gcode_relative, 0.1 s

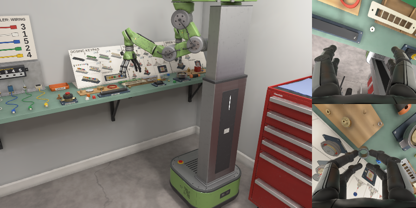R 562 -130 974, 0 0 -100, -76 65 0, 22, tips 18 -19 146, 18 19 146, -18 12 144, -18 -12 144. L 355 427 988, -1 0 -100, 29 -96 0, 126, tips 18 74 147, 18 -74 147, -18 -74 147, -18 74 147. Base. Camera -1139 1103 1407, 80 -47 -38, -51 -86 -1

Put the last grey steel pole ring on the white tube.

T1 G91 G1 X-1.9 Y30.0 Z2.7 A-0.2 B-0.4 C-2.5 S7.5
T2 G91 G1 X0.8 Y0.1 Z-0.3
